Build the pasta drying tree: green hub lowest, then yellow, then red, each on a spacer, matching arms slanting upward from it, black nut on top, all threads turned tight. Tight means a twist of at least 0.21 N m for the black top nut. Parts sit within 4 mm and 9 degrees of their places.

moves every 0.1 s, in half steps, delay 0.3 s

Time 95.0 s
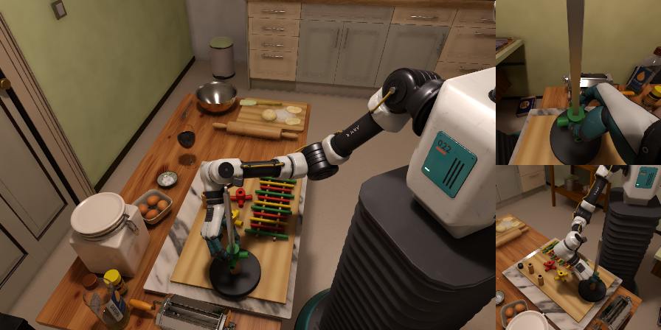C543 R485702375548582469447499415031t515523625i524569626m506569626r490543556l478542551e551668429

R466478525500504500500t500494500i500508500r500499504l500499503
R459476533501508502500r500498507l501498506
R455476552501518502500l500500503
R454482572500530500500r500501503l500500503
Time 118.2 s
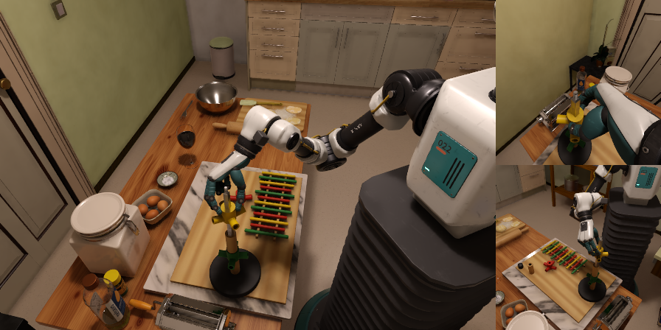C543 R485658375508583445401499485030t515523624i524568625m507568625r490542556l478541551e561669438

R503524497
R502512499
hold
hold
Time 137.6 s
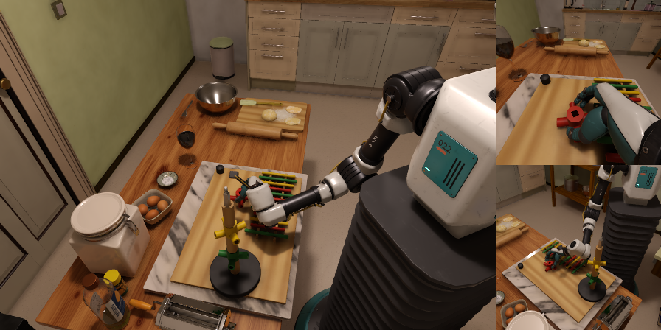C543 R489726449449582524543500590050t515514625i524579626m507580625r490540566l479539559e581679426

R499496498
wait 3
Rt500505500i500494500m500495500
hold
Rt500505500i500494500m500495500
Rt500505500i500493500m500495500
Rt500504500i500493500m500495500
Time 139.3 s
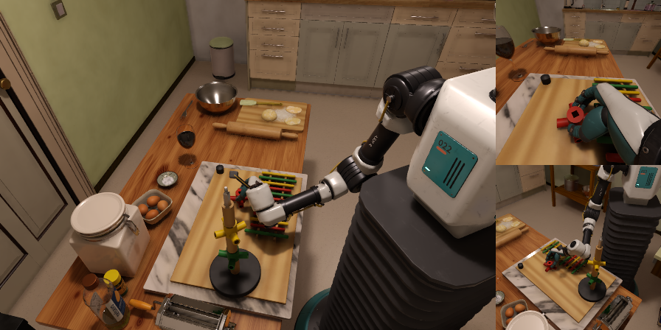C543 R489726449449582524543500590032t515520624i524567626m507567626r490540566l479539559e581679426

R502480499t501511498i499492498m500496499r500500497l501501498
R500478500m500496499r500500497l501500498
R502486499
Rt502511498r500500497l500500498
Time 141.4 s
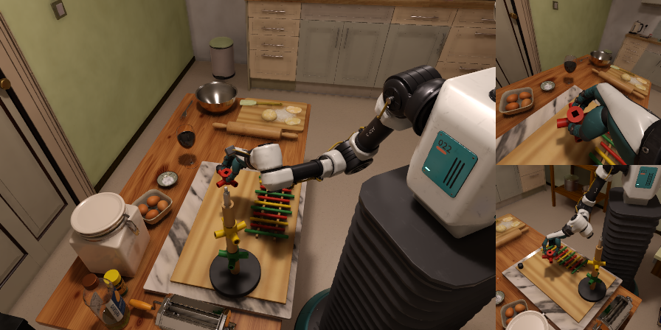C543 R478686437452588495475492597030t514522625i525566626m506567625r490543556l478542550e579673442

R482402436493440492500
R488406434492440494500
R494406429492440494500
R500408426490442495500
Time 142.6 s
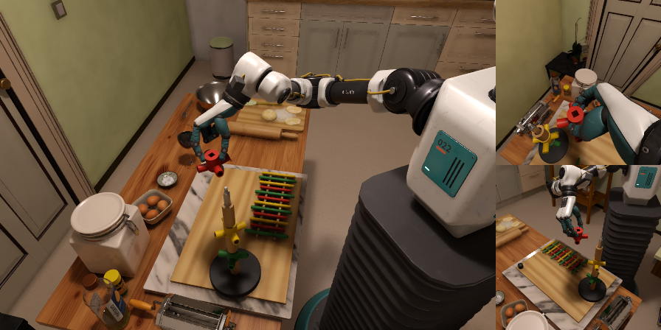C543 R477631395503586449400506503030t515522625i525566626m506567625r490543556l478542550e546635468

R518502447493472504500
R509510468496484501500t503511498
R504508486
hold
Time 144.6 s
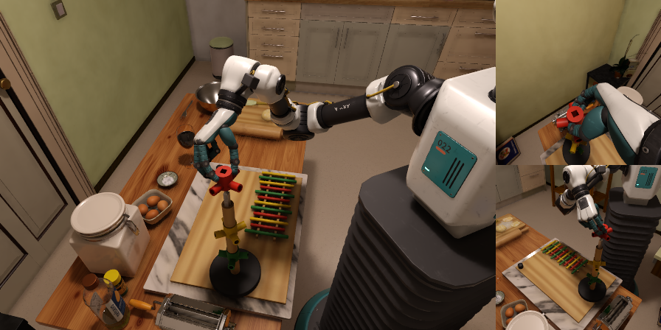C543 R485626375524582448409500458030t516522625i525566626m506567625r490543556l478542550e537646448

R500532497500498500500
R500538497500494500500
R500540497500492500500
R500534497500492500500
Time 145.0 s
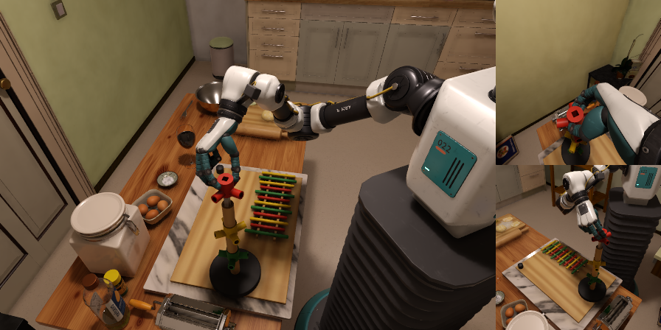C543 R485632375524582448410499456030t515522625i525566626m506567625r490543556l478542550e540649450

R502524496500494500500
R502512496
hold
hold
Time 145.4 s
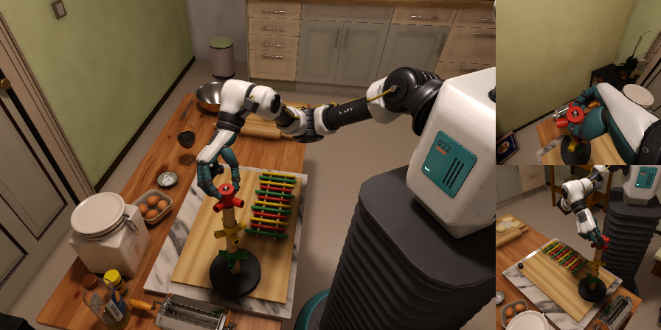C543 R485640375527582449412499452030t515522625i525566626m506567625r490543556l478542550e544652451

R502498499499500498500t500508498i499494498m500498499
R502496499496500498500t500503500i499498500m500499500
R500496500t500499500i500501500m500501500
R500494500t500497500i500503500m500503500
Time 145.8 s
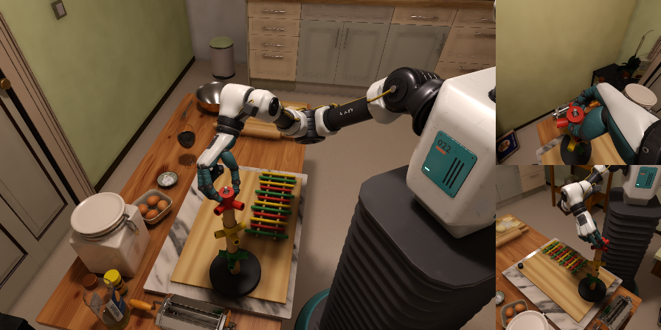C543 R485642375527582449413499451030t515522625i525566626m506567625r490543556l478542550e545652451

R498488504501500502500t500495500i500505500m500505500
R495482510t500490500i500515499m500511500r500498504l500498504
R492474518t500495500i499511499l500499503
R489470520503500500500r500498507l501498506
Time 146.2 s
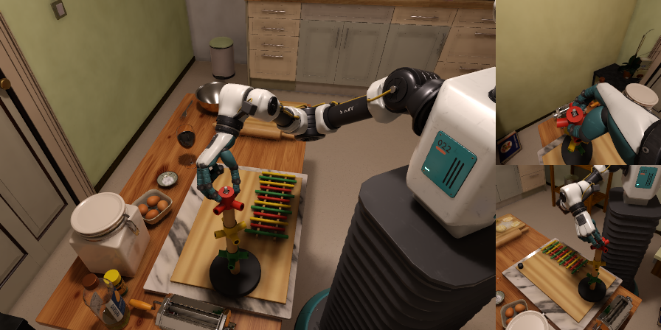C543 R485642375528581448413499451034t515519625i525568626m506569625r490543556l478542550e545651452

R490472519t500501500i499500500r500500504l501499502
R493478514501500502500t500501500r500500502l500500502
R497486505r500500502l500500502
hold
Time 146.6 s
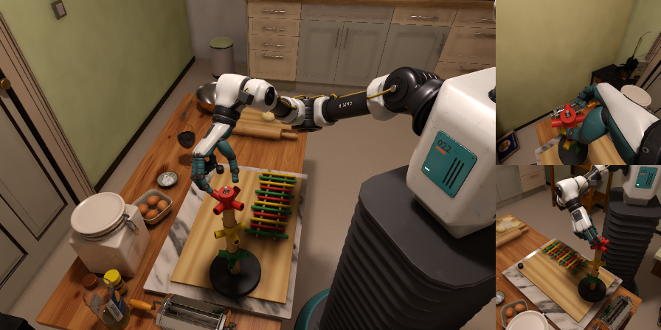C543 R483637380528582449413499451051t515513625i524580625m506579625r490541561l478540555e543646457

Rr500500502
Rr500500502l500500502
hold
Ri500502500m500499500
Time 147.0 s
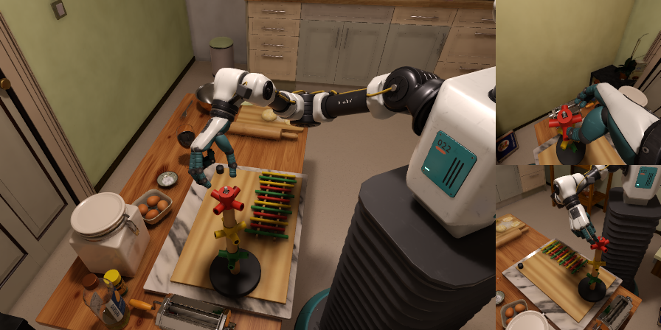C543 R482635381527582449413499451050t515514625i523579626m506579625r490541564l478539558e542643459

Rt500494501i499508501m499489495l501500500
Rt500485501i496517501m499474480
Rt500478499i494521499m499468461
Rt501481497i494517497m500478458
Ri497509497m501491473
Ri497504499m501499489
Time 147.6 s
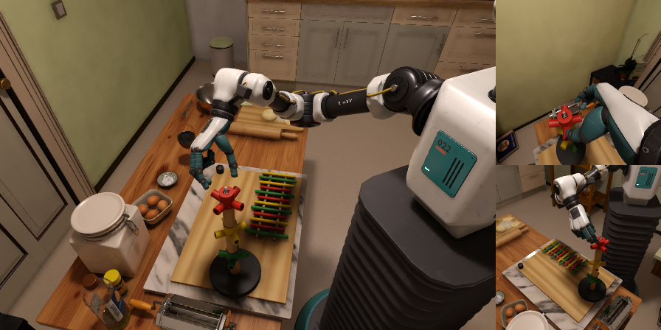C543 R482635381527582449413499451055t515507626i522589627m506566618r490541566l479539559e542643459

Rm501499495
hold
Ri500501500
Rt499499500
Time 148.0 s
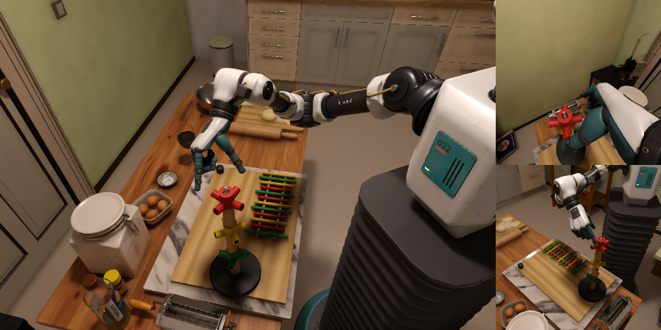C543 R482635381527582449413499451070t516489623i516604624m506544577r490541566l479539559e542643459

hold
hold
R501510513500492500500t500513502i500488502
R499524530500486500500t501512502
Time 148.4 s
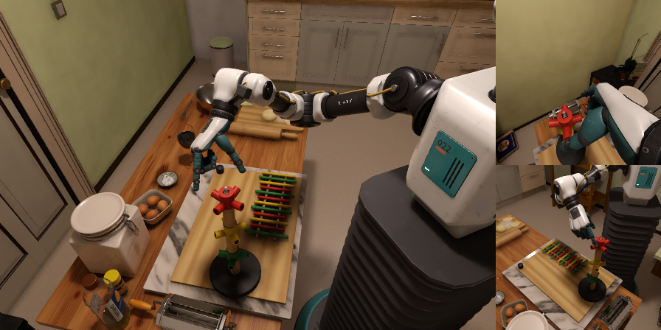C543 R482635381527582449413499451072t515488623i515606623m506543574r490541566l479539559e542643459

R492540552502478499500t501513501i500488501
R487550564500472500500t500509497i500489492
R485560574498468501500t500509491i500489488
R487566577498466501500t500512483i500489483
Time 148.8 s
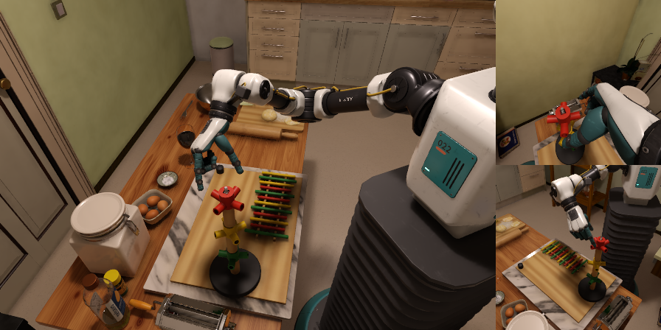C543 R482638384530582451415499447057t515497625i515596626m506543574r490541566l479539559e544639463

R496572578500468503500t500509485i501490489
R503574577497468505500t501511490i502490494
R513574576497470505500t501511497i501490499
R519574574497472508500t501510499i500495500
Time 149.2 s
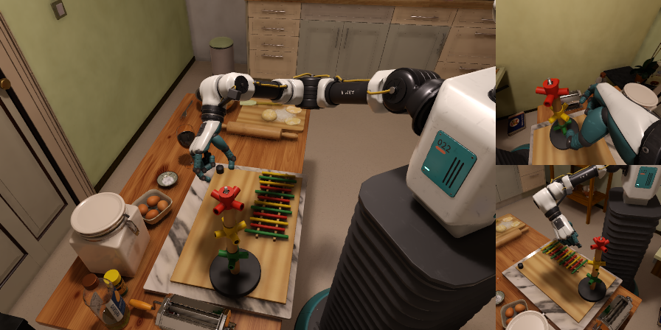C543 R479650399539582458429498430036t516510616i515581613m506543574r490541566l479539559e547634469

R528574571497474508500t501509500i501495500
R535572571496478511500t500500499i500499500
R540574571495480512500t500496499i501496499m500500498r500500499l500500499
R543572568495480512500t500499500i500497500m500501500r500499501l500500501
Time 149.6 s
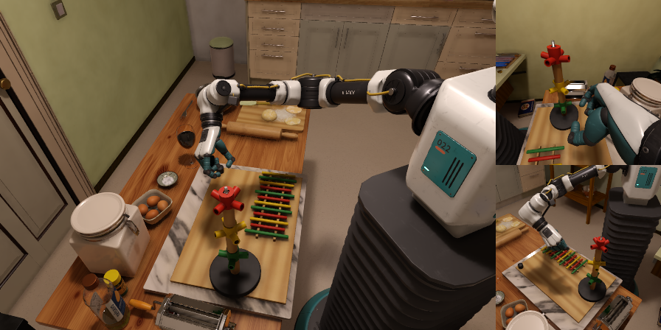C543 R481667416545582464445494417017t517524607i517569608m506543574r490541566l479539559e549634470

R548570567496482514500t500503500
R551568567496486514500m500500501
R555566566496488517500t500501500i500499500
R558566566494490518500t500502499i500497499m500500499r500501498l500500499
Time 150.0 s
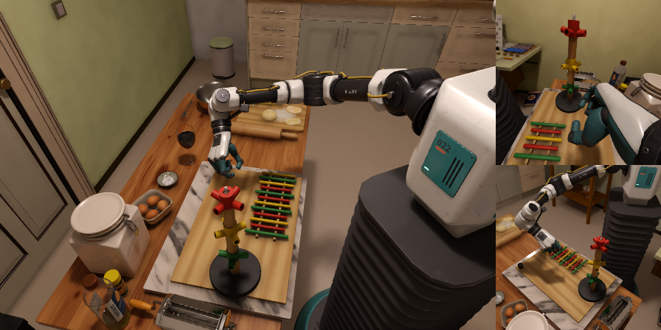C543 R489682431543584468459486410015t517524606i518565607m507543573r490541565l479539559e554633474

R559564565496490520500t500501500i500499500m499500500r500500499
R561564567497492521500t501502500i500501500m500500501
R562560568497494521500m500500501r500500501
R562560568497498524500t500501500l500500501
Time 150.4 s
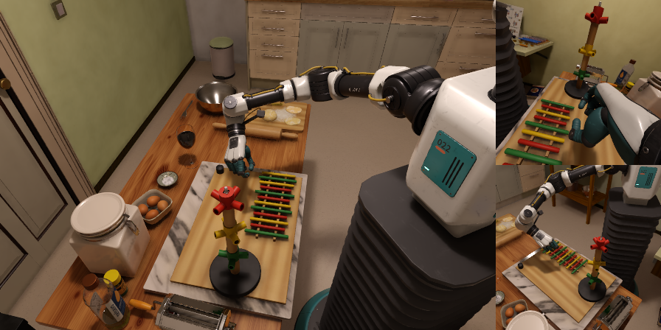C543 R499697445536588468469479407011t517527606i518564608m507543574r490540566l479539560e559630478

R562558568497500527500
R562558568498500528500
R559554565499502530500
R551548559501504531500
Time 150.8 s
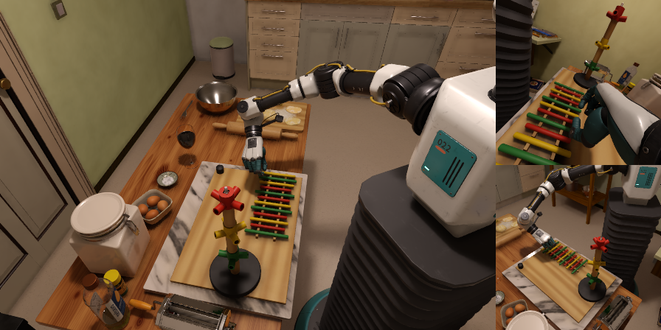C543 R511711459523592467476472407009t518529606i518564608m506543574r490540566l479539559e565629481

R537534542501504526500
R522522526503504519500
R509510511501504510500
R504502502501502504500
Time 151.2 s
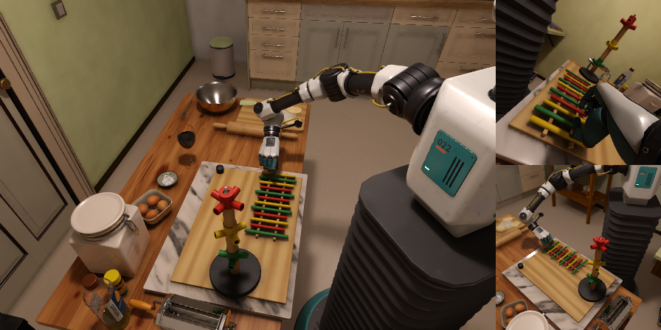C543 R522723473502594466480467408009t517530606i518565608m506543574r490540566l478539560e570632481

R500496497
hold
hold
hold
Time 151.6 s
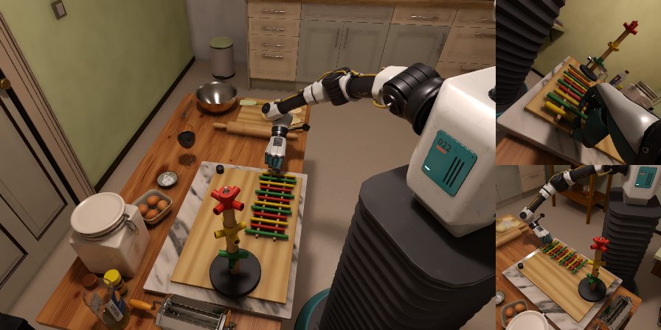C543 R525727478493594466481465408009t517530606i518565608m506543574r490540566l478539560e572635481

hold
hold
hold
R500494494
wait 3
R497504497t500501500i500498500l501500499
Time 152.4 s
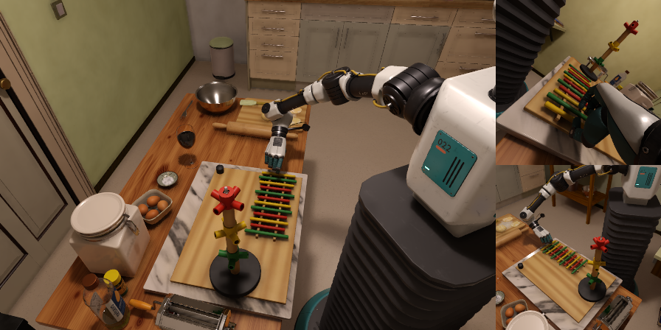C543 R524727477493594466481466408009t517530606i518565608m506543574r490540566l478539560e572634481

R497514497t500504499i500496499m500500497r500500497l501500498
R499520496t500501500i500499500m500500499r500500499l500499500
R500520494m500500501r500500501
R500516494l500500501
R502510496500500500500r500500501
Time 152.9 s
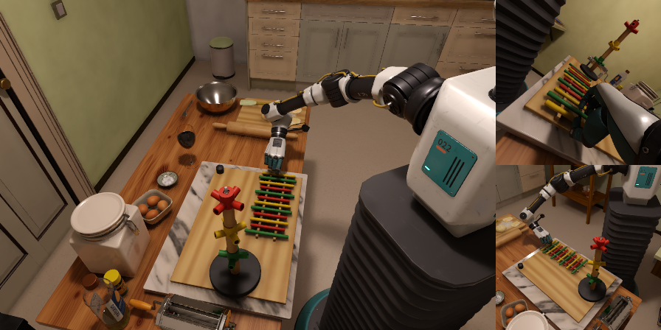C543 R524729478493594466481466408007t517531606i518563608m506543574r490540566l479539559e571637479

R502502496
hold
hold
hold
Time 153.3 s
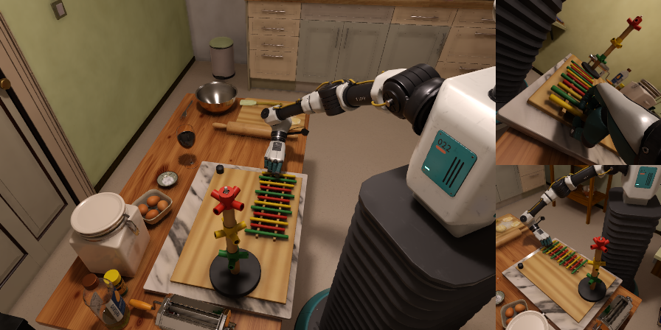C543 R524733478493594466481465408007t517531606i518563608m506543574r490540566l479539560e568642475

Rt500505500i500495500
hold
Ri501495500
Ri501495500
Rt500498499i500499499
